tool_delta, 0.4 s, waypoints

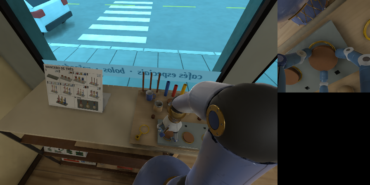R 166 626 301, 0 100 1, -29 -1 96, 51, tips 0 -35 145, 29 17 145, -27 16 145. Base. Camera 699, 0 71 70, 100 0 0

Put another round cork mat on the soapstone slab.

R497495503501500500485t500523492i472484487m526484487 B500500500
